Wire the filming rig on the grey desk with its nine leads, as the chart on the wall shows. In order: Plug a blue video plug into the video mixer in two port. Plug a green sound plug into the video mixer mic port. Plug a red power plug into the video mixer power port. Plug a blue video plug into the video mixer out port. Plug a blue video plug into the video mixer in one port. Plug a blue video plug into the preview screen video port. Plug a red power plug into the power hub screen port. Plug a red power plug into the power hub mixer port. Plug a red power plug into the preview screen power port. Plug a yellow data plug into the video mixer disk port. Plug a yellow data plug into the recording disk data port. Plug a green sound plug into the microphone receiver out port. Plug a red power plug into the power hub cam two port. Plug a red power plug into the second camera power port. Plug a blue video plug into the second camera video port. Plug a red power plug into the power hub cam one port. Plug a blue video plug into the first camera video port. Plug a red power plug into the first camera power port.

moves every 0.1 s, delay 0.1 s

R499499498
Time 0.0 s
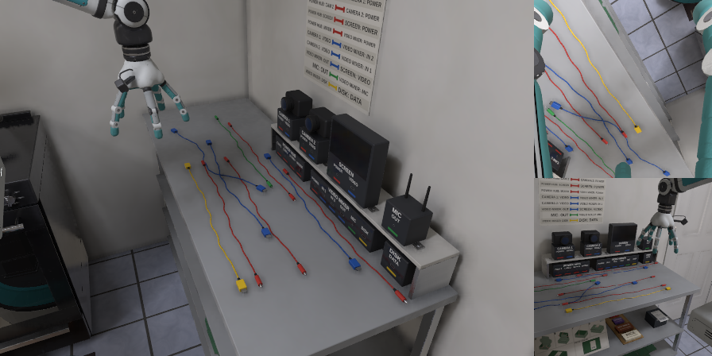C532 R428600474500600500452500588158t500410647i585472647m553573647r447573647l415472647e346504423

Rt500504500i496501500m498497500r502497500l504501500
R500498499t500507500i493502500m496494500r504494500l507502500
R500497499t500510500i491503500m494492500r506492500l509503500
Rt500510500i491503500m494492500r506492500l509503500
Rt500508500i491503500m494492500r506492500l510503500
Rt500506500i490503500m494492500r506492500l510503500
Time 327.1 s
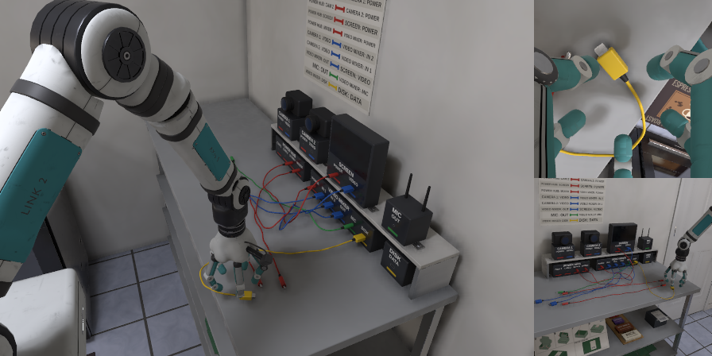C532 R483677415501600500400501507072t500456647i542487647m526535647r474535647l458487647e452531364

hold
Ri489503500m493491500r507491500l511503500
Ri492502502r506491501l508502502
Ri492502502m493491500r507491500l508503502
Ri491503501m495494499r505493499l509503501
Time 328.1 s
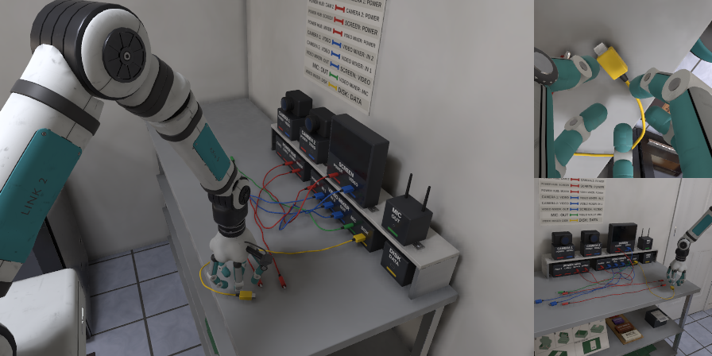C532 R483677415501600500400501507052t500456647i521493647m517524646r483523646l479493647e452531364

hold
Rl501500500
hold
R500499498
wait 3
R499507498
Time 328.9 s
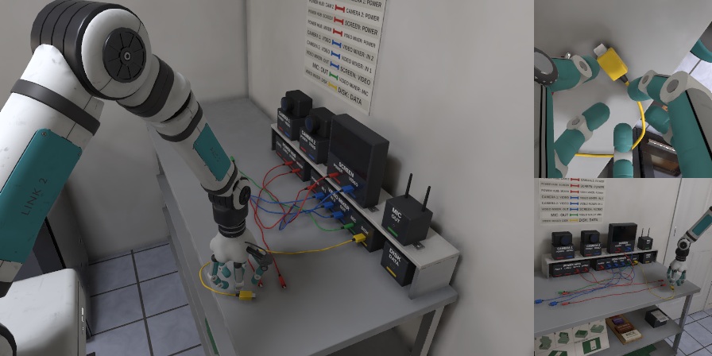C532 R483677415501600500400501507052t500456647i519494646m517523646r483523646l481494647e452531364

R499515498
R499518498
R499516498501500500500
R499513498
R500509499
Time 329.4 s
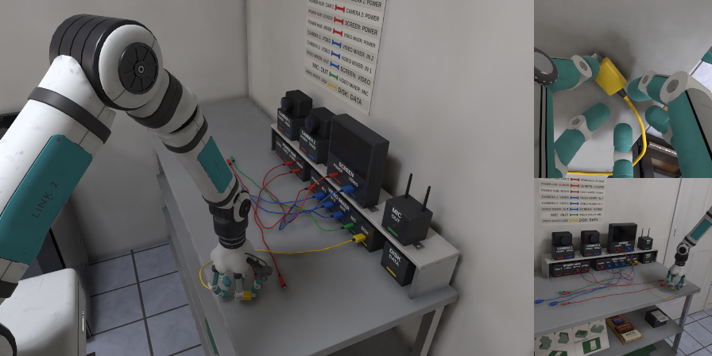C532 R482685415501600500400501507052t500456647i519494646m517523646r483523646l481494647e454536367

R501506499
R502505499
hold
R500501498
hold
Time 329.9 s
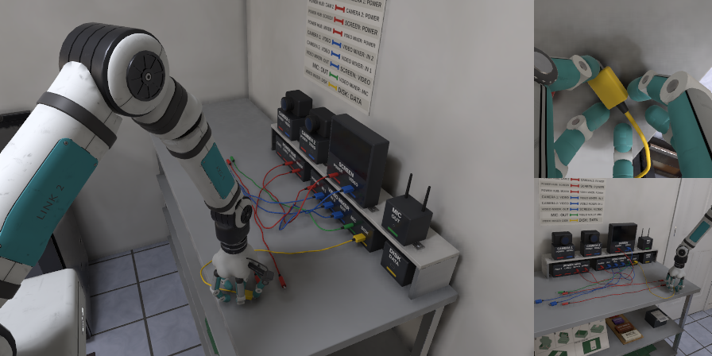C532 R483688415501600500400501507052t500456647i519494646m517523646r483523646l481494647e455539368

hold
hold
R499500499500500501500
R499500499500500502500
hold
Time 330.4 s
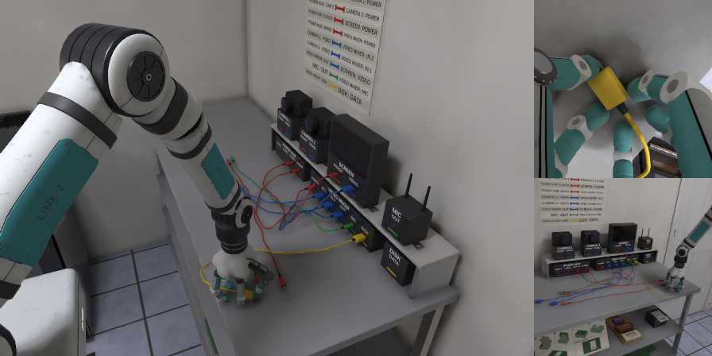C532 R483688415501600500400501507052t500456647i519494646m517523646r483523646l481494647e456539368

hold
hold
Rm495493501r505493501
hold
Rm495493500r505493500
Rm495493500r505493500
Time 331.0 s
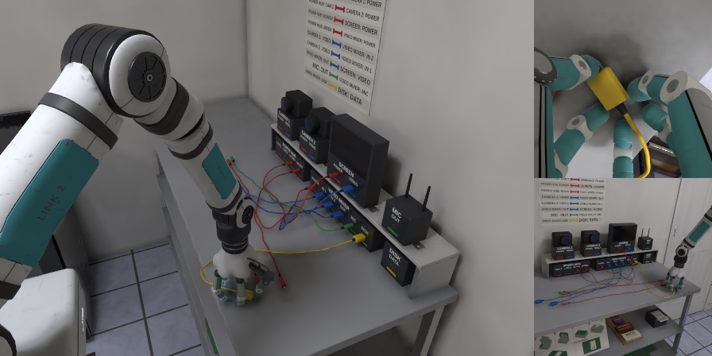C532 R483688415500600500400500506045t500456647i519494646m514519648r486519647l481494647e456539368

Rm495493500r505493500
Rm495493499r505493499
Rm495493499r505493499
hold
hold
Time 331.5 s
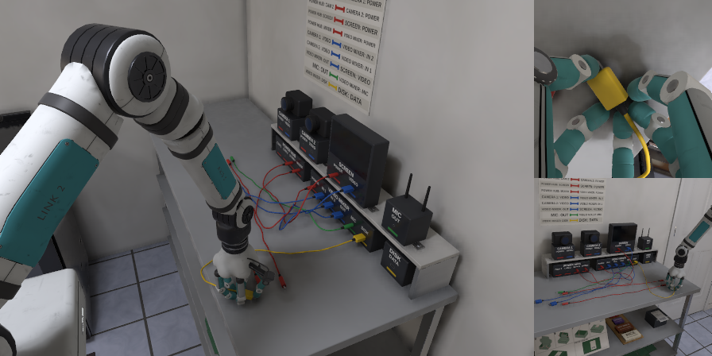C532 R483688415500600500400500506030t500456647i519494646m507509647r493509647l481494647e456539368

hold
hold
R499500498500500496500
R498499498499500492500
R497498499499500490500
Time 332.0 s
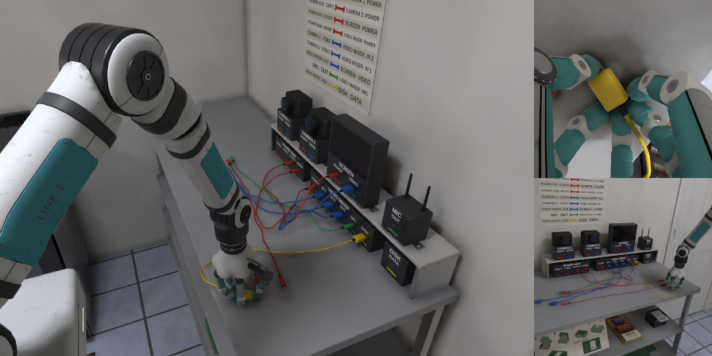C532 R483689415504600500400504506027t500456647i519494646m507507647r493507647l481494647e455539369

R498498500499501489500
R497499499499500487500
R497498499499500486500
R496498499498500484500
R497499499498500482500m498499499
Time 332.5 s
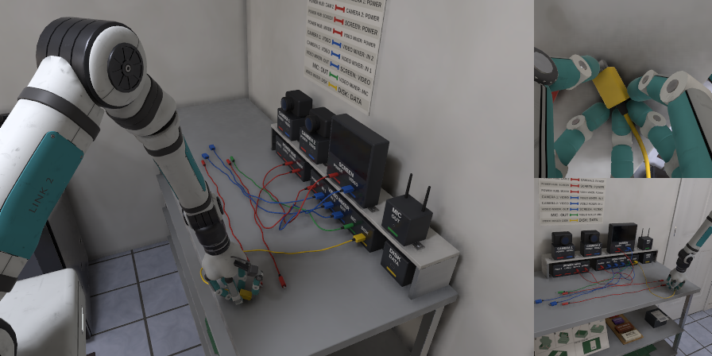C532 R483688414527596498404527506026t500456647i519494646m506507647r494507647l481493647e448537371

R497499500499500482500
R496499500499500482500
R496499500498500481500
R497499500498501481500m499500500
R498499499499501486500
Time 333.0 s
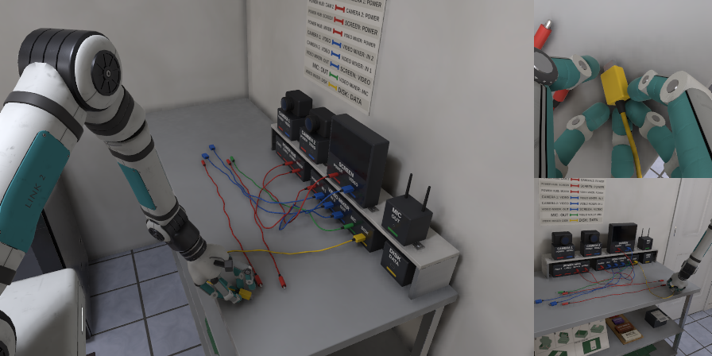C532 R482688415558581496419558505025t500456647i519494646m506506647r494507647l481493647e437542378

hold
hold
hold
hold
Ri498501500l502501500
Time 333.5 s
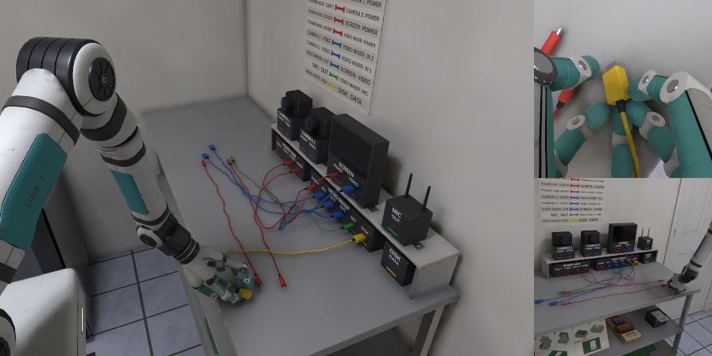C532 R482687415565576495424565506025t500456647i519494646m506507647r494507647l481493647e434545381

Ri492503500l508503500
R499499499
Ri492502499l509503499
Ri491501499r502499499l509503498
Ri491500499m499499499r503499498l511503497
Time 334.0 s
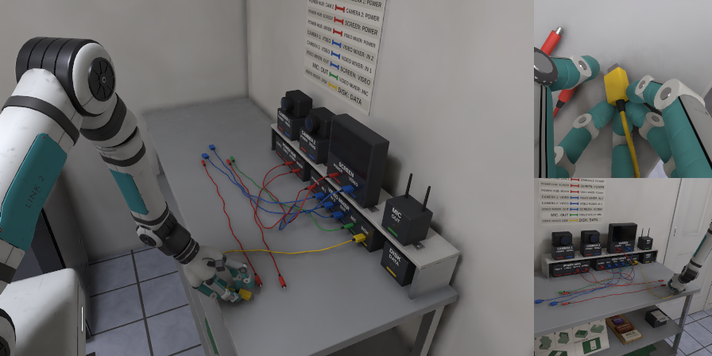C532 R482687415565576495424565505025t500456647i516496649m505507647r494507647l485495649e434545381

Ri489500498m499498498r503498498l512503496
Ri488501496
Ri488502495m499500499r501498499l507500497
hold
hold
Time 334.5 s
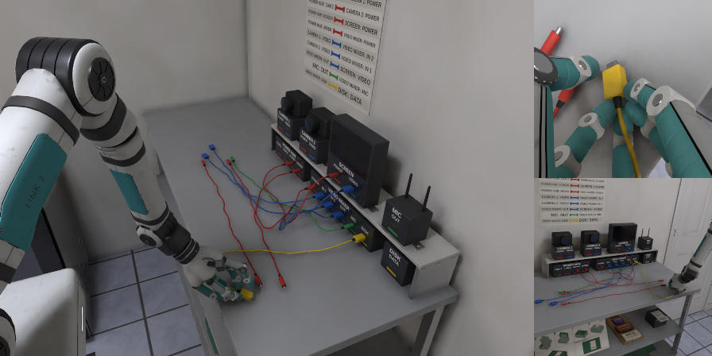C532 R482687415565576495424565506027t500456647i514495651m507507647r494508648l488496649e434545381

R500498499500500499500
R500496499500499499500
R498493499500498499500
R497489499500497499500
R495482499500494499500
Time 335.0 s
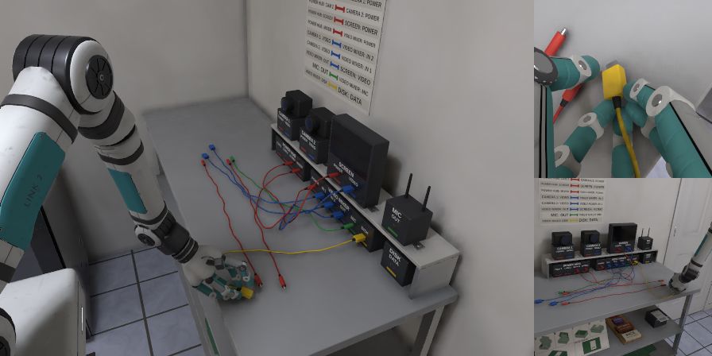C532 R481686415566575496425566504027t500456647i514495651m507507647r494508648l487496649e433544381

R493477499500491499500
R490473499501487500500
R488474499500486500500
R492484499500491500500
R497495499
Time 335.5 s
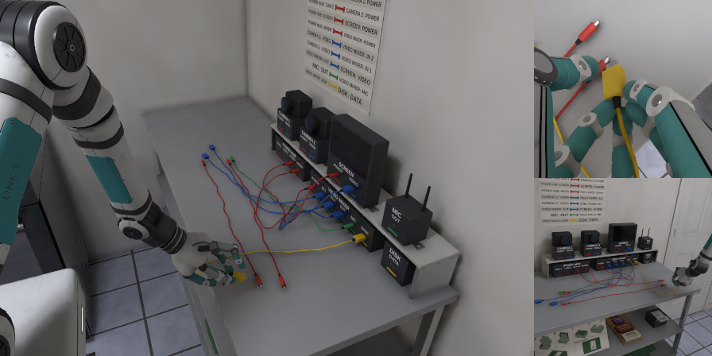C532 R477673415566574510426567489027t500456647i514495651m507507647r494508648l487496650e430532373

hold
hold
hold
R500498500 B500499500
R499499501 B500498500
R498499502 B500496500
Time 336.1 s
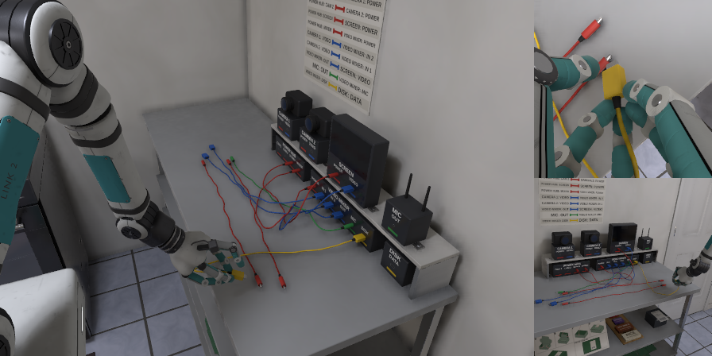C532 R477673415566574511426567488027t500456647i514495651m507507647r494508648l487496650e430531371

R498499504 B501494501
R497499505 B501492501
R496499507 B501491501
R496499508 B501490501
R495499509 B501488501
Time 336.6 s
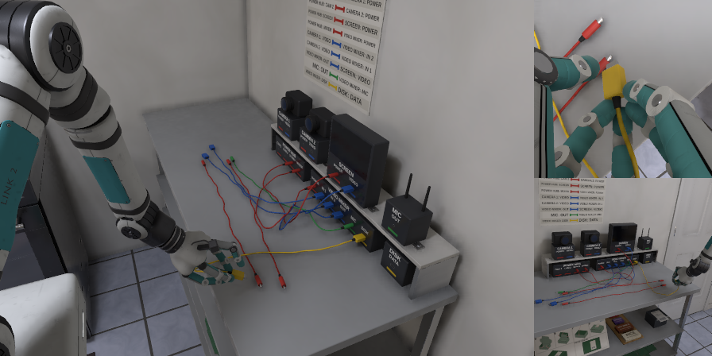C532 R477673416566574511426567488027t500456647i514495651m507507647r494508648l487496650e430532369

R495499510 B501487501
R495499510 B501486501
R495499511 B501486501
R494499512 B501485501
R494499513500501500500 B501484501
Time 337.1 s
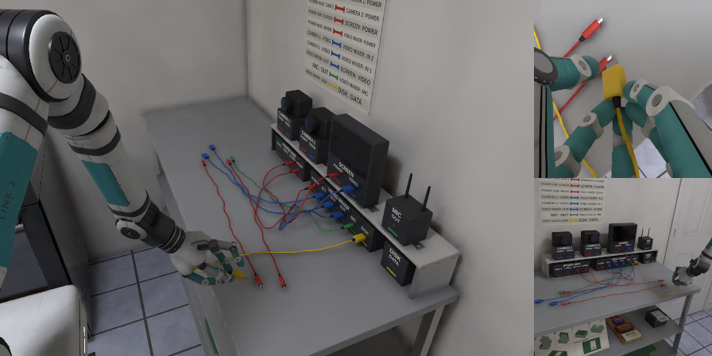C532 R477673415566574511427567488027t500456647i514495651m507507647r494508648l487496650e431534365

R494499513 B501484502
R494499512 B502484502
R494499512 B502484501
R494499512 B501484501
R494499512 B501485501
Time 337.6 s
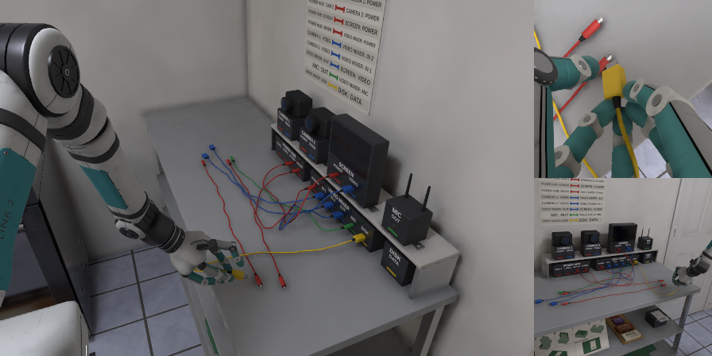C532 R477673415566574511427567488027t500456647i514495651m507507647r494508648l487496650e432537359

R494499511 B501486501
R495499511 B501486502
R495499510 B501487502
R496499509 B501488501
R496499508 B501490500
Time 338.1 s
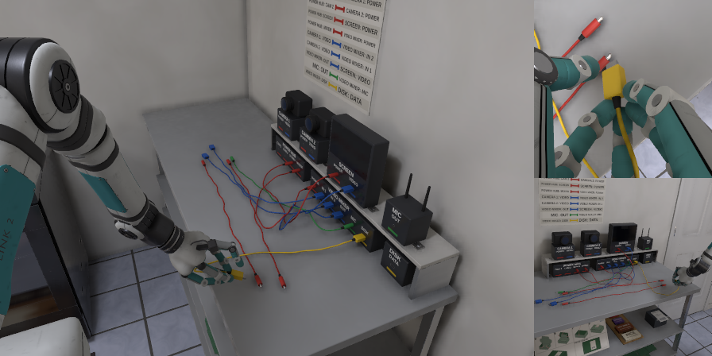C532 R476673415566574511427567488027t500456647i514495651m507507647r494508648l487496650e434539355

R496499507 B501491501
R497499506 B501492501
R498499504 B500494500
R498499501 B500496500
R498499501 B500497500
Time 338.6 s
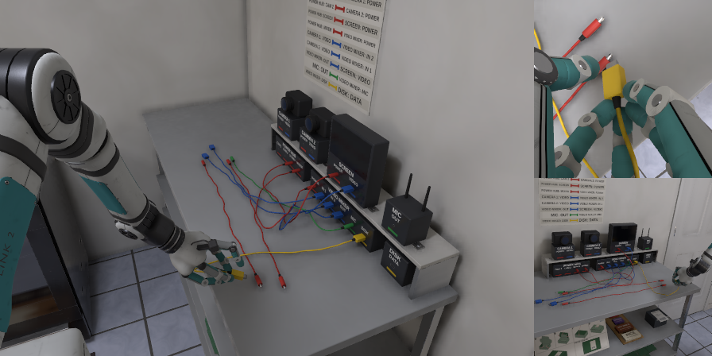C532 R477673415566574511427567488027t500456647i514495651m507507647r494508648l487496650e435541352

hold
R500499499500501500500
hold
hold
hold
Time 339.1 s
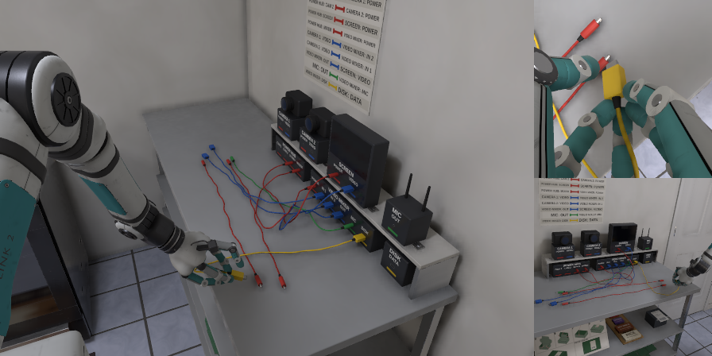C532 R476673415566575511426567488027t500456647i514495651m507507647r494508648l487496650e435542351

R509495517504497498500
R518492535507493495500
R524492539508492494500
R528493536508492494500
R533493532507491494500
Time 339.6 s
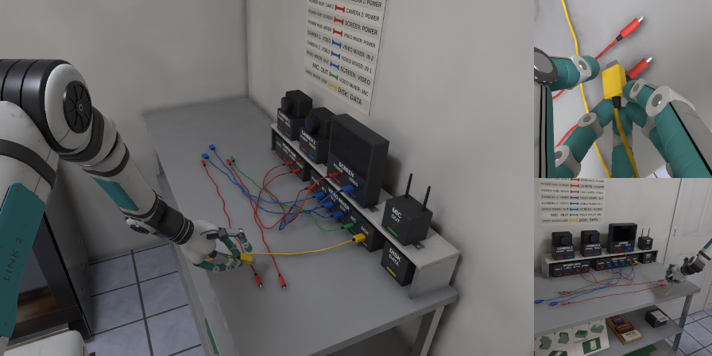C532 R483671428569570522431572488027t500456647i514495651m507507647r494508648l487496650e437545353

R538494526506491493500
R542495519506491493500
R545498511505491493500
R547499502503492494500
R547501494501493494500
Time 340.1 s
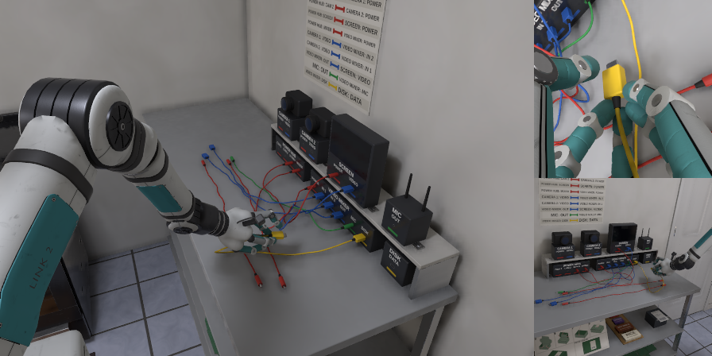C532 R504668443571558540442580486027t500456647i514495650m507507647r494508648l487496650e448551356

R547502487500493495500
R545505482499494496500
R543506478498495497500
R542507476498495498500
R541508474498495498500
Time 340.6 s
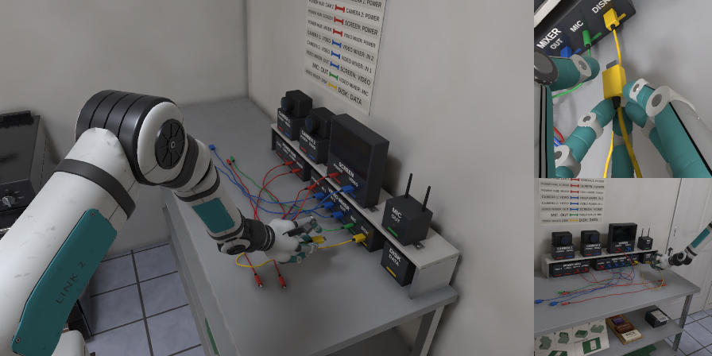C532 R530671437570553547451584478027t500456647i514495650m507507647r494508648l487496650e464554352

R540510473497495498500
R539512474497495498500
R538514476498496499500
R538518482500500499500
R537520489501503498500
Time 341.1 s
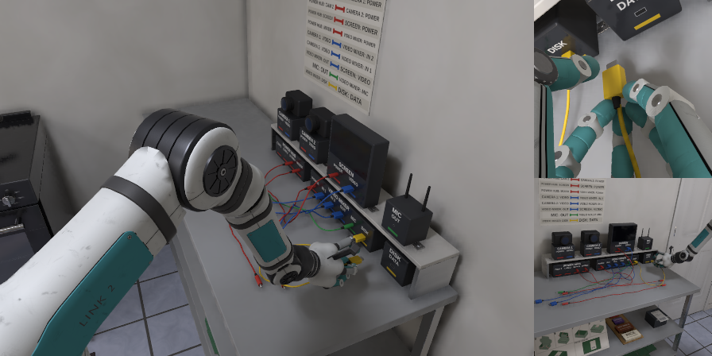C532 R552678425568553551456585470027t500456647i514495650m507507647r494508648l487496650e480558346

R528513497
R517503502501501500500
R507498501
hold
hold
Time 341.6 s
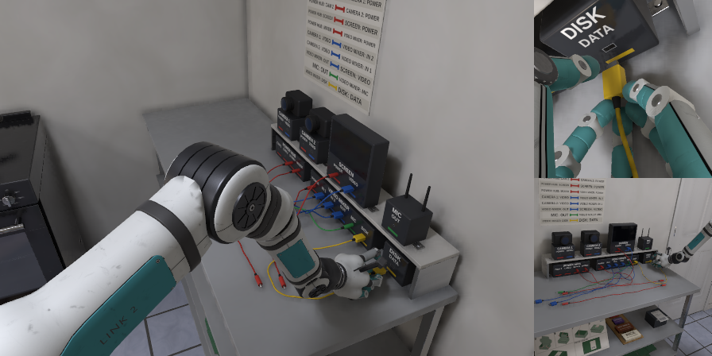C532 R566684424570552550456585472027t500456647i514495650m507507647r494508648l487496650e486568345

hold
R505498502501500499500
R510499504501499498500
R508499502
R505499501
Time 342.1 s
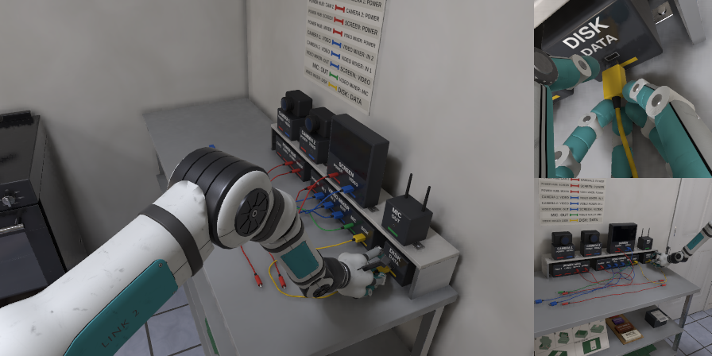C532 R569684425570550551458586473027t500456647i514495650m507507647r494508648l487496650e487569345

R504498501
R504498501
R504498500
R505498500
R506498501
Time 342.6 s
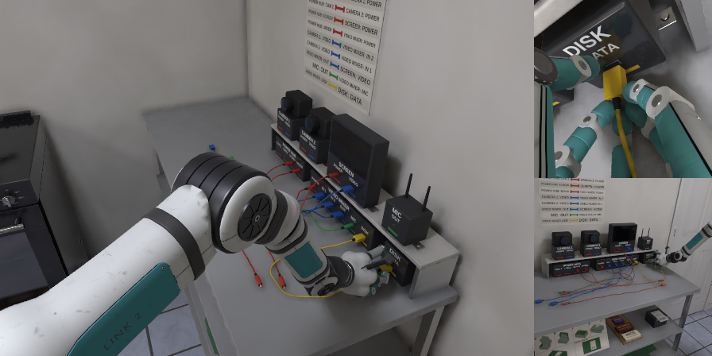C532 R571684426570550551458586472027t500456647i513495650m507507647r493508648l487497649e488571345

R507497502
R508497502
R509497502
R511496502i491499496
R511496502l509496497
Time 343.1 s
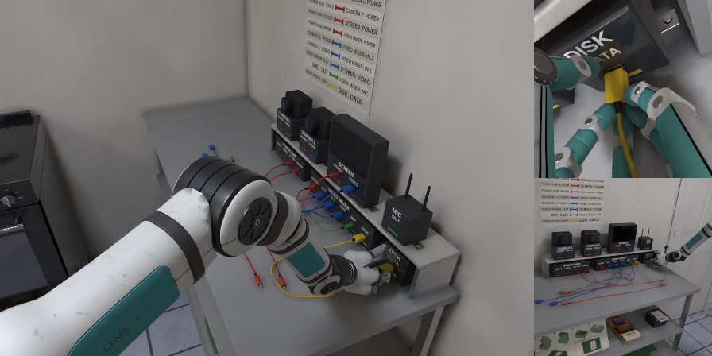C532 R572684427569551551457586472029t500456647i513498650m506509647r493510649l486500649e488572345

R506497500i490499496l509497497
R500498498
R497499498r502496498
R495499497
R496498497
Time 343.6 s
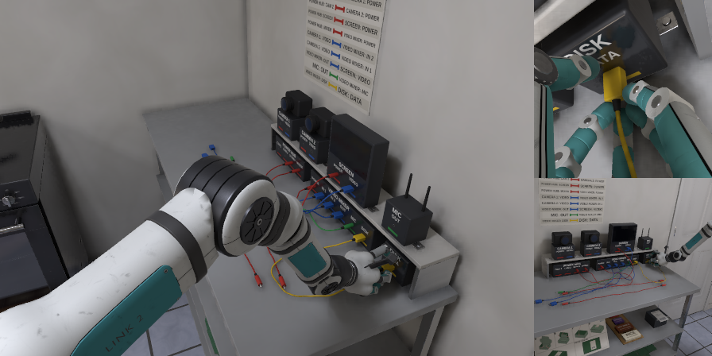C532 R572684427570550551458586473028t500456647i512496650m506508647r493509648l486498650e489572345

Rl509501496
Rm498499500
Rl509503496
Rt500513500i503499497m505509500r495508499l496498497
Rt500518500i516496494m509514499r492513499l485495495
Ri518495494l484494494
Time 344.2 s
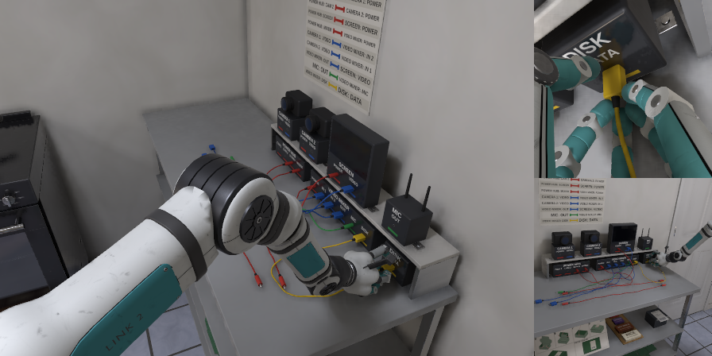C532 R572684426570550551458586473027t500459647i513495650m507509647r492509648l486496650e488571345

Ri513497498l489496498
Ri503499502l497499502
Rr499501500l502501503
hold
Rt500498500i500500501m502502500r498502500l499500500
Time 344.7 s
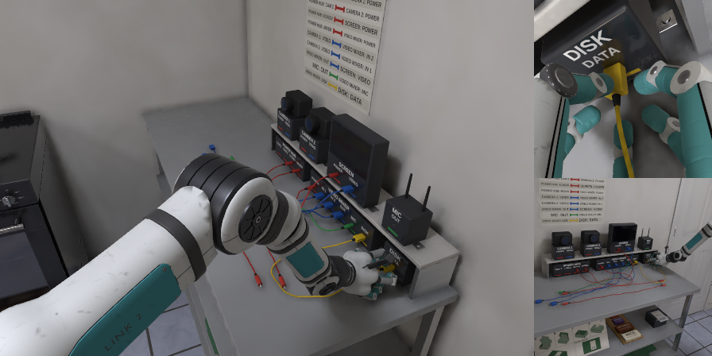C532 R571683426570550551458586473036t500474647i527491646m515521646r485521647l473491647e488571345

R497496498t500494500i504499500m504505500r496505500l495499500
R494492497t500491500i508498500m505507500r495507500l492497500
R490484495t500489500i510497500m506509500r494509500l490497500
R486476493t500489500i511496500m507509500r493509500l490496500
R480470491t500491500i509497500m506508500r494508500l491497500
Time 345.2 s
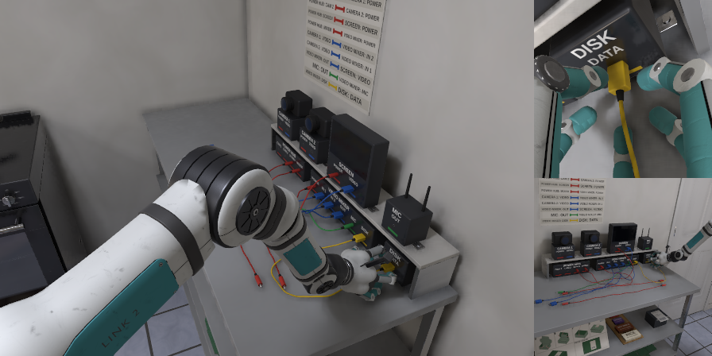C532 R569680425570550551458586473053t500465647i533490647m520528646r480528647l467489647e487567345

R473470489i506498500
R465478486
R459487483
R456492482
R456492482
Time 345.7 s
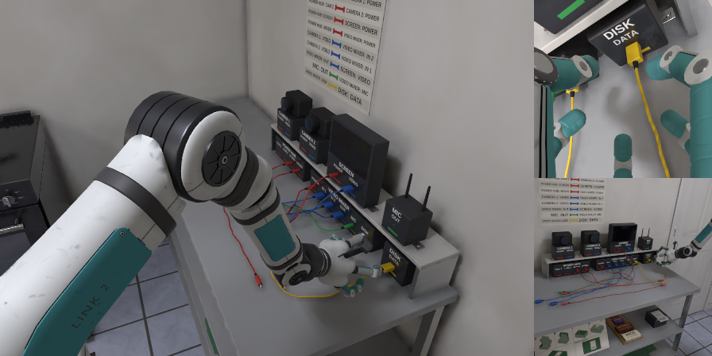C532 R553668418570550551458586473072t500456647i541487647m526536646r474535647l459486647e479549342

R457492482
R457492482
R456492482
R459493483
R475495489
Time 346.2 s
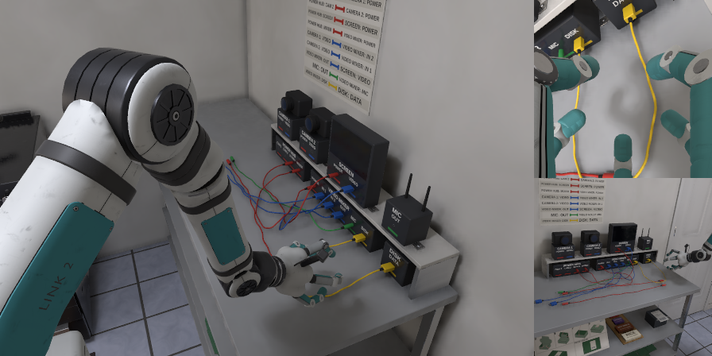C532 R529664408570550551458586473072t500456647i542487647m526536646r474536647l458486647e467538341

hold
R500500499
hold
hold
B500503500
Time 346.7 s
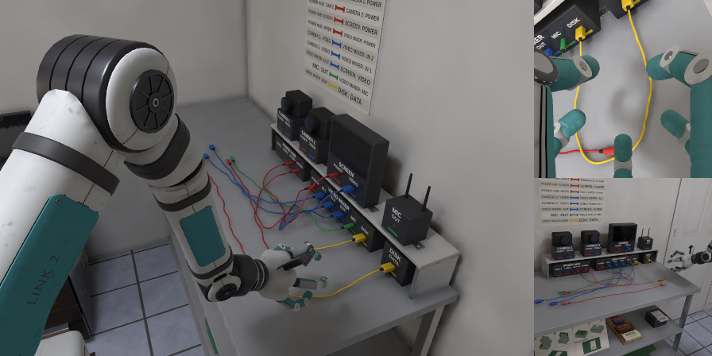C532 R523663405570550551458586473072t500456647i542487647m526536646r474536647l458486647e464536341

B501507500
B501512500
B501518500
B501523500
B502528500
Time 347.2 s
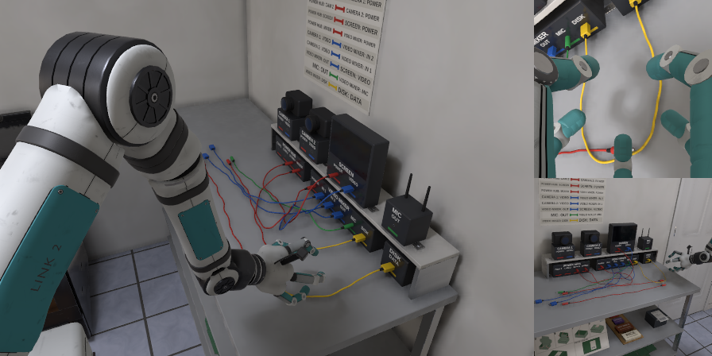C532 R521663410570550551458586473072t500456647i542487647m526536646r474536647l458486647e462536346

B503532500
B503536500
B503540500
B503545500
B503549500
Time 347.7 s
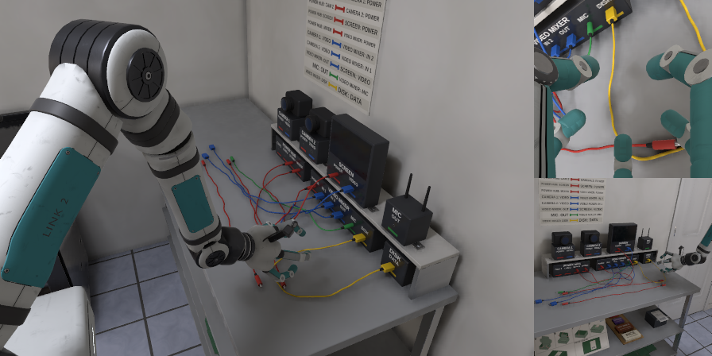C532 R515663428570550551458586473072t500456647i542487647m526536646r474536647l458486647e456536363

B504552500
B504555500
B504557499
B505560499
B505562500
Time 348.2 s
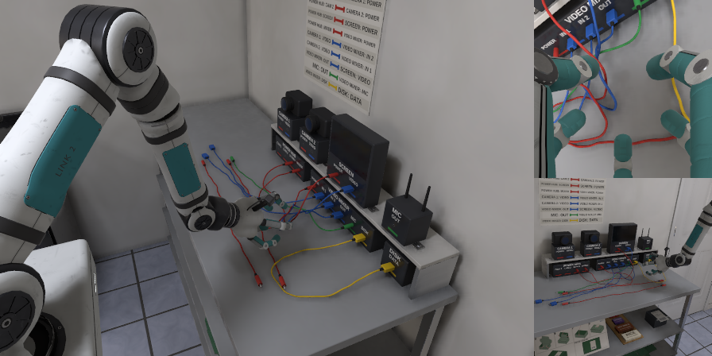C532 R506663455570550551458586473072t500456647i542487647m526536646r474536647l458486647e446536391

B505564500
B505565500
B504565500
B504565500
B505566500
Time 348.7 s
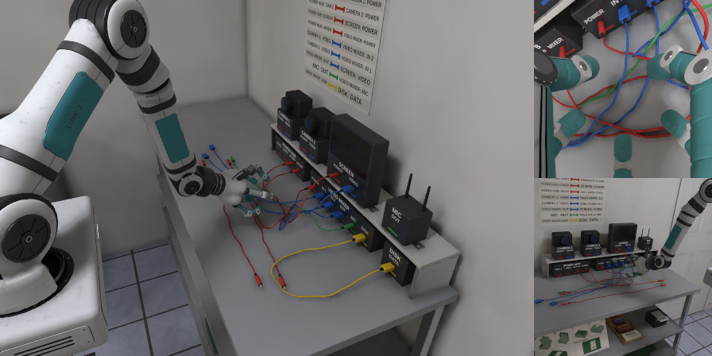C532 R494663489570550551458586473072t500456647i542487647m526536646r474536647l458486647e435536424

B505566500
B505565500
B505563500
B504562500
B504560500
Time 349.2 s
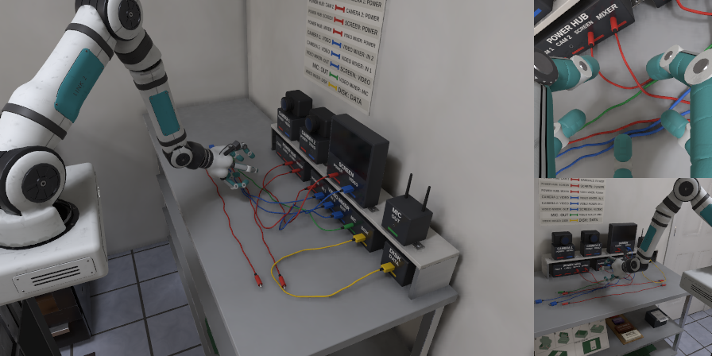C532 R482663523570550551458586473072t500456647i542487647m526536646r474536647l458486647e423536458

B504558500
B504555500
B504551499
B504548499
B504545500
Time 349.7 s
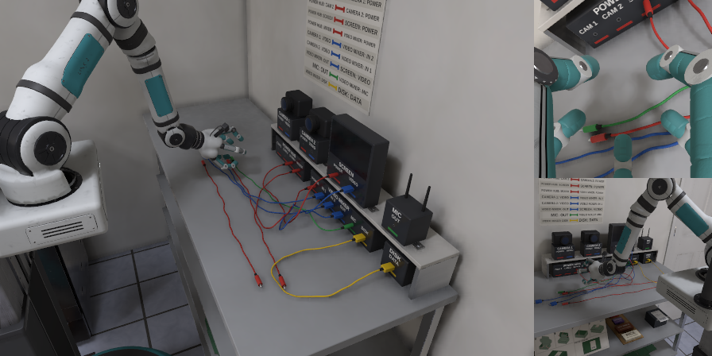C532 R472663553570550550458586473072t500456647i542487647m526536646r474536647l458486647e413536488

B503541500
B502536500
B502531500
B502527500
B502523500
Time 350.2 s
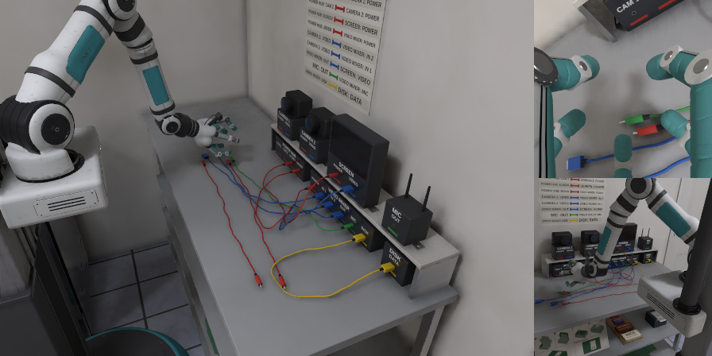C532 R465663573570550550458586473072t500456647i542487647m526536646r474536647l458486647e406536508

B501518500
B501512500
B501507500
hold
hold
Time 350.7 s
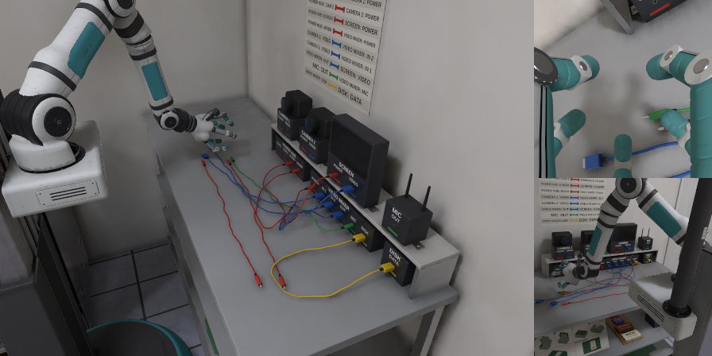C532 R462663581570550550458586473072t500456647i542487647m526536646r474536647l458486647e403536517

hold
hold
R500496498509511505500
R500494495517522510500
R499494494520526512500
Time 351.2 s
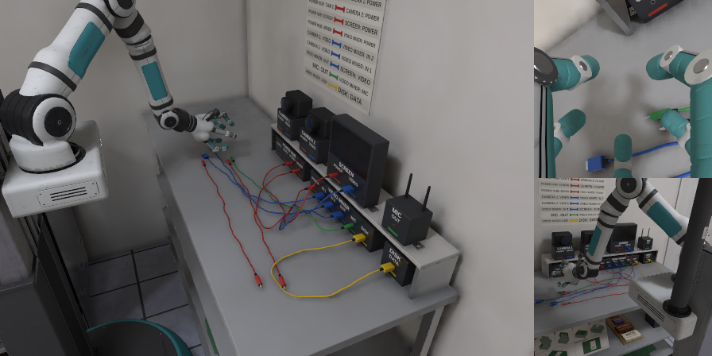C532 R463662581572550548453586481072t500456647i542487647m526536646r474536647l458486647e402536517

R499494495521526512500
R500495495521526511500
R500496494520526510500
R499497495521526509500
R498498495521526509500
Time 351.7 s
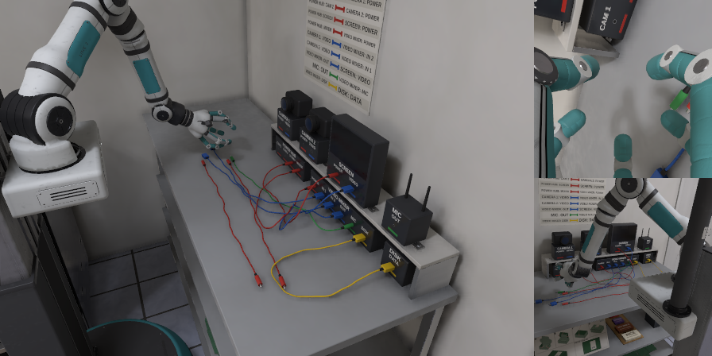C532 R463660578579553530439569539072t500456647i542487647m526536646r474536647l458486647e398535518

R498499495521526509500
R498499496521526508500
R498500496521527508500
R498500496521527508500
R498501497521527507500
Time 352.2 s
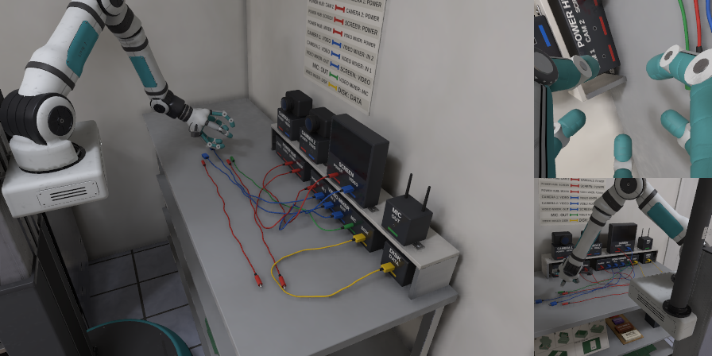C532 R462661576580559512463533587072t500456647i542487647m526536646r474536647l458486647e395536519

R498501497520527506500
R497502498520527506500
R497502499520527506500
R498502499520528506500
R499502500520528505500
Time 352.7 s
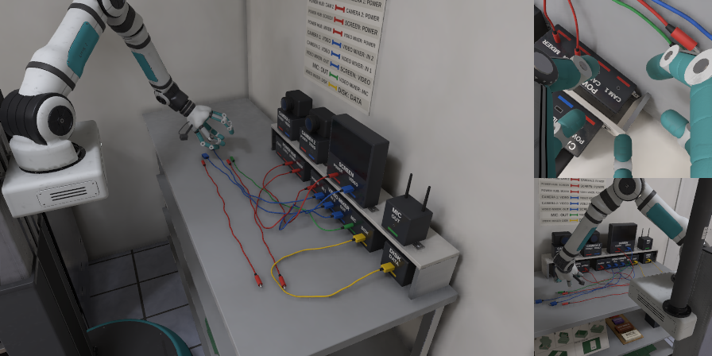C532 R461662575573568496512493599072t500456647i542487647m526536646r474536647l458486647e396537520

R499503500519528505500
R499503501519528505500
R500502502519529505500
R500502502518529505500
R501503501517529506500
